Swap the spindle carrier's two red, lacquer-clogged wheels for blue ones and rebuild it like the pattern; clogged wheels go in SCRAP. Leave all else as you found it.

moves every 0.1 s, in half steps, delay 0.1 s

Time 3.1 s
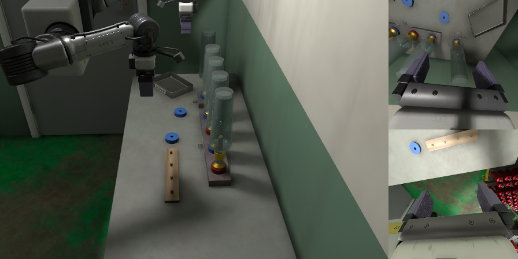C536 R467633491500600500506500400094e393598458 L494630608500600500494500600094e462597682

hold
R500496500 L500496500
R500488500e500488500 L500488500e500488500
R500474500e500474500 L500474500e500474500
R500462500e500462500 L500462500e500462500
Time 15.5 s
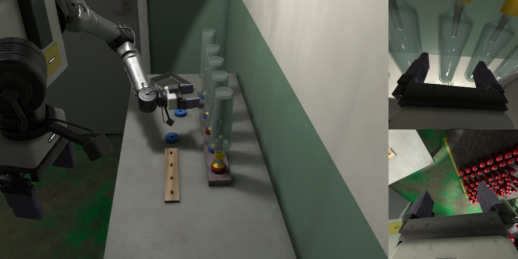C536 R449592342500600500485500401094e370557325 L505671546597500523477500597094e427637602

hold
hold
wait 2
L516500500
L538500502
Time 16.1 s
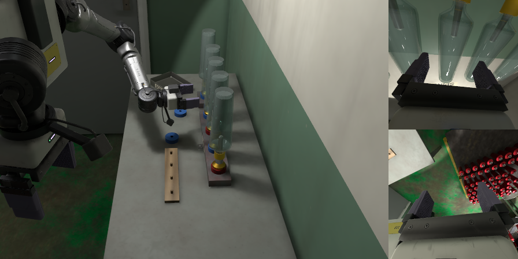C536 R449592342500600500485500401094e370557325 L505671546597500523477500597094e427637602

L564498508
L578498512
L572498514
L556500512
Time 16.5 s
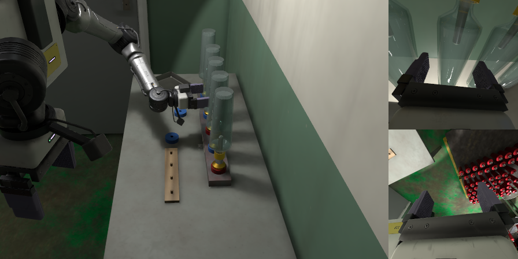C536 R449592342500600500485500401094e370557325 L517671548597500523477500597094e431638599

L534500508e518496494
L518500506500500500460
L508500504500500500460
L504500502500500502460
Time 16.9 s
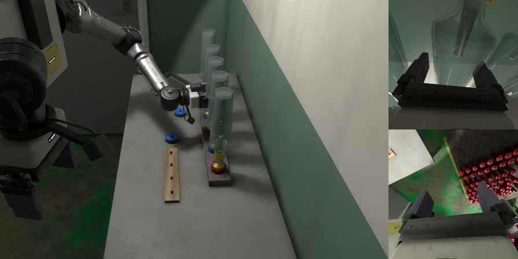C536 R449592342500600500485500401094e370557325 L526671550597500523477500597094e435638598

L500500500500500502460
L500500500500500500460
L500500500500500500490
L500500500500500500490
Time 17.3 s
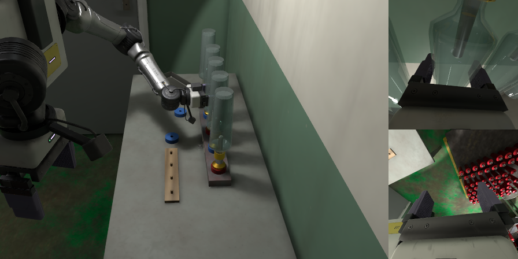C536 R449592342500600500485500401094e370557325 L527671550597500523477500597073e435638598

L500500500500500500490
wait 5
L500480500
L500452500
L502414500
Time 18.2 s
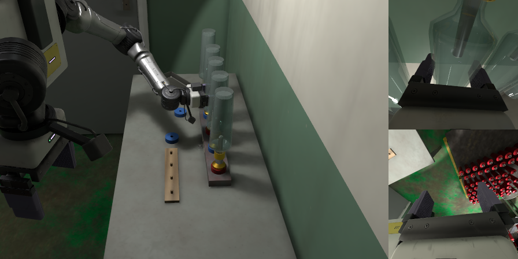C536 R449592342500600500485500401094e370557325 L526670550597501523477500597073e435637598

L502392500e506452528
L498390500502500498500e506448528
L490402496508502500500e502452526
L470422488524508504500
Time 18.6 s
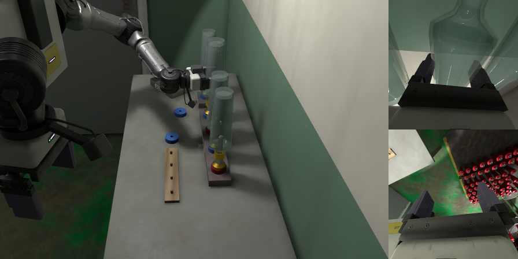C536 R449592342500600500485500401094e370557325 L526650550597501523477500597073e436628604

L452436480540514506500
L440458472560518508500
L436474464574522508500
L438488456582524506500
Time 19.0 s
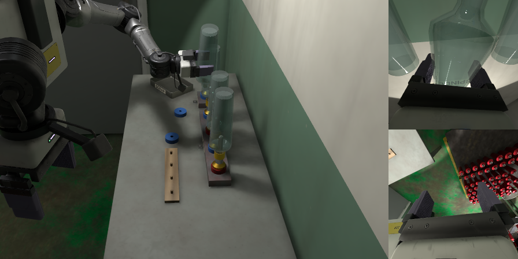C536 R449592342500600500485500401094e370557325 L515636545599500512489463592073e432617611

L442500452582526502500
L450512448582526498500e498494504
L456522444582526494500e506504494
L466532438582526490500e510516490
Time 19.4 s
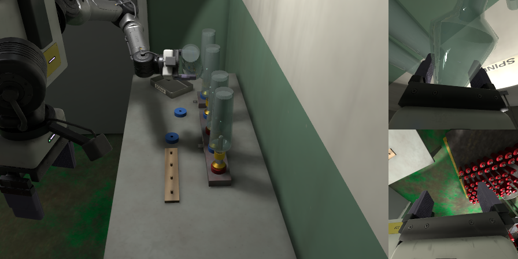C536 R449592342500600500485500401094e370557325 L504637536600500495503420560073e431615612

L476538436582526488500e516524482
L486546438580526484500e520528478
L496548440578526480500e522528478
L504552442578526474500e526526476
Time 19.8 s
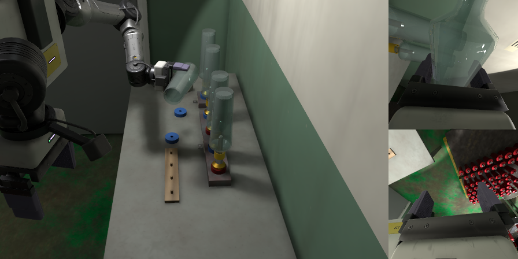C536 R449592342500600500485500401094e370557325 L498645523597500476500400501073e434619609

L508554446578526472500
L512554450576526468500
L516556454574526464500
L518558458570526460500
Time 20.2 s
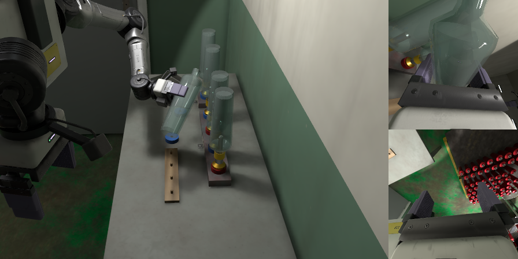C536 R449592342500600500485500401094e370557325 L500658510589500455471424442073e441626602

L520562462568524458500e532514470
L518568466566524458500e534514468
L520570470560522458500e530520466
L516572478544518466500e522526464
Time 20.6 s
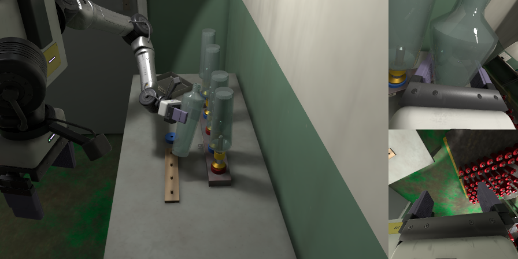C536 R449592342500600500485500401094e370557325 L504672502579500439441474423073e447630595

L512568484530512476500e516526466
L508558490518506488500
L504542496506502496500
L502524500
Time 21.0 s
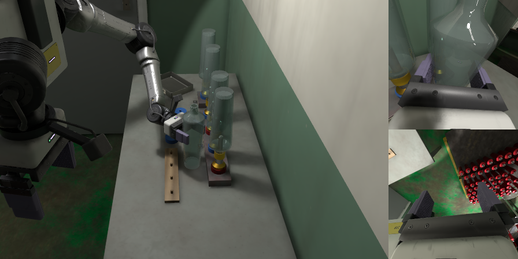C536 R449592342500600500485500401094e370557325 L506685498574500433433500426073e450634590

L500512502500500500500
hold
hold
L500502500500500500514
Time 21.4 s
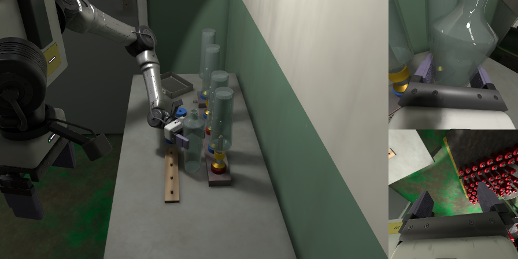C536 R449592342500600500485500401094e370557325 L506688498574500433433500426073e450636588

hold
hold
hold
hold
hold
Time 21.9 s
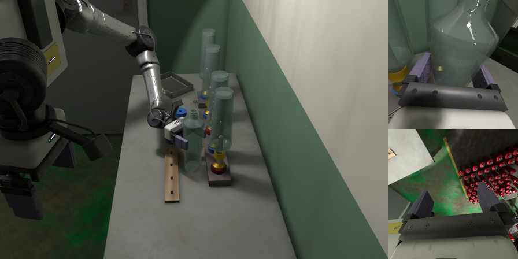C536 R449592342500600500485500401094e370557325 L506689498574500433433500426087e450636588

L498500502
L486500514
L470500528
L450498550500496500500
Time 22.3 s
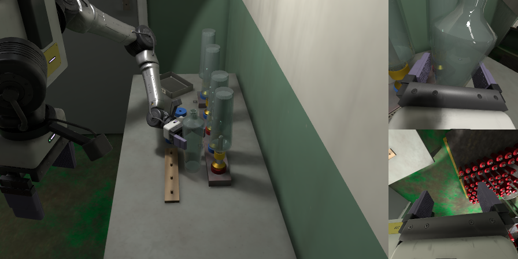C536 R449592342500600500485500401094e370557325 L503688501574500433433500426087e448635591

L438494568500492500460
L446486582500486500460
L464478590500480500460e460462552
L498476594500474500500e470460542
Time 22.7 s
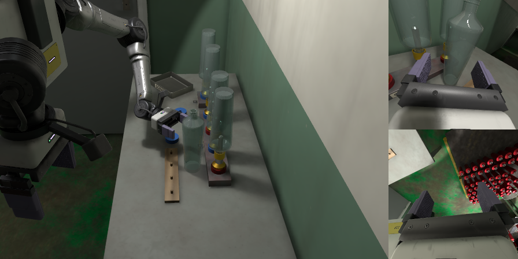C536 R449592342500600500485500401094e370557325 L493687515579500439439500421087e440631599

L530480596500472498460e478464532
L552488592500474498464
L564494586500474500500
L574498578500474500500
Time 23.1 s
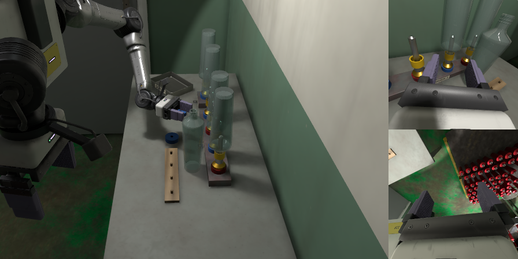C536 R449592342500600500485500401094e370557325 L500683535590500456456500410052e435624606

L580502568500474500500
L582504550500480500500
L580506530500488500500
L572504508e532510476
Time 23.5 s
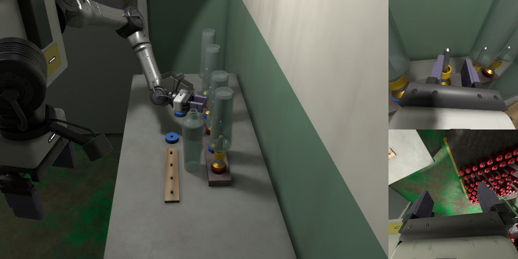C536 R449592342500600500485500401094e370557325 L516683548596500470470500404038e437623606

L560502492e532508476
L540500488
L520500492500500500462
L508500496
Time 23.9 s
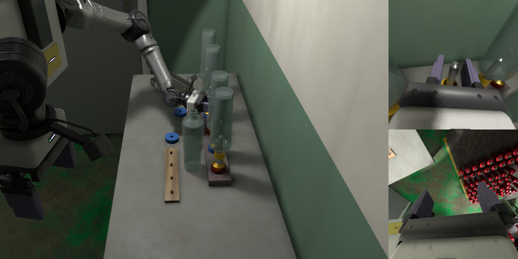C536 R449592342500600500485500401094e370557325 L528684547596500471471500404038e443625601

L504500498
hold
hold
hold
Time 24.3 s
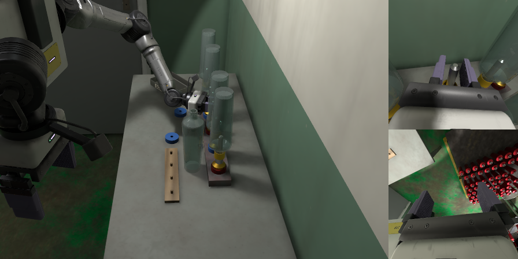C536 R449592342500600500485500401094e370557325 L528684547596500471471500404028e443626601

hold
hold
hold
L502500502500484500500
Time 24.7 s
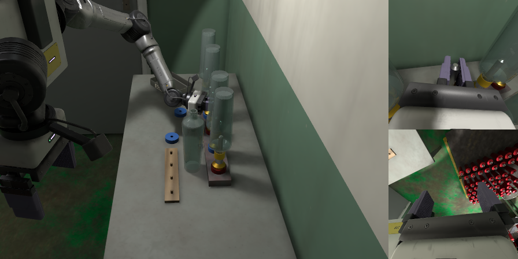C536 R449592342500600500485500401094e370557325 L528684547596500471471500404015e443626601

L502500506500468500500
L502500508500462500500
L500500508500462500500
L500500508500460500500
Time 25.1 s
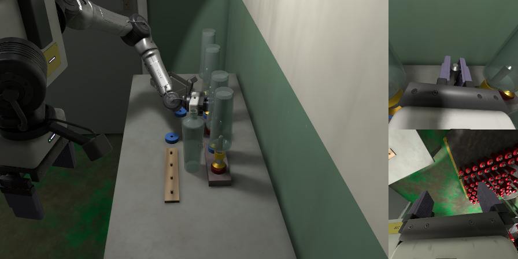C536 R449592342500600500485500401094e370557325 L529684548600500492492500400015e443629599

L500500508500460500500
L498500508500460500500
L498502508500460500500e514524472
L498502508500460500500e518524468
